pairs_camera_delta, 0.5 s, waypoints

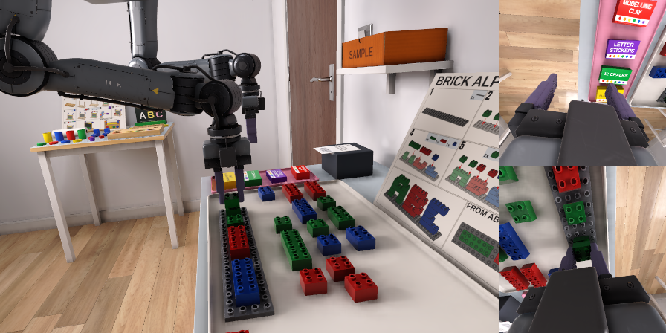R -40 64 676, 8 96 28, -99 11 -9, 30. L 7 -96 973, 7 96 28, 0 28 -96, 94. Base. Camera 1062, -7 -96 -28

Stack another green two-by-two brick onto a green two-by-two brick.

R: position x=+1 y=+7 z=+0 rotation rx=-0.1 ry=+0.0 rz=+0.2 grip=-14 | L: position x=+0 y=+0 z=+0 | base forward=+0 left=+0 turn_left=+0.0
